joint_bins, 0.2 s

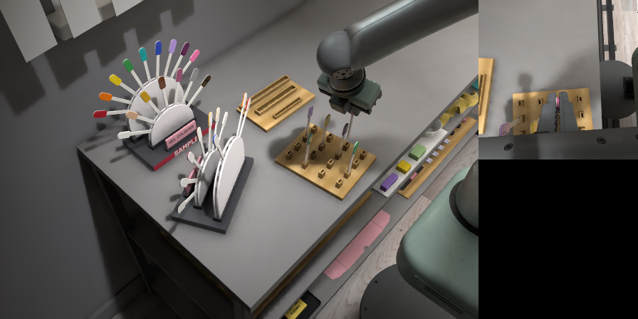R joints -54 3 -25 128 -27 64 130, 353 72 140, 4 -47 -88, -100 -8 0, 3. Torso joints 416. Camera 21 716 793, 48 -44 -76, -71 -70 -4

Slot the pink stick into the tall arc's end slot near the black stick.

127 115 132 112 128 155 120 0 128
